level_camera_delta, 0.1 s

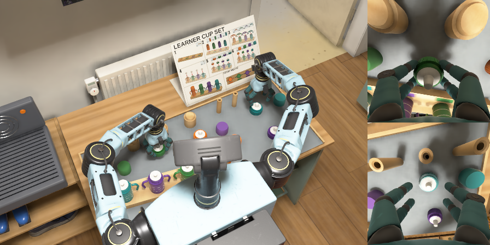R 289 1307 1081, 0 100 0, 96 0 29, 60, tips 19 -38 131, 19 38 131, -19 38 131, -19 -38 131. L -140 1334 848, 0 100 1, 87 0 50, 38, tips 19 26 130, 19 -28 131, -19 -28 131, -19 28 131. Base. Camera 1403, -2 81 59, 100 3 0

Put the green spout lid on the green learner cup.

R500500500500500500501i500501500r500500500 L513463487499458500485t500479493i500534486m500534486r500467486 B500500500
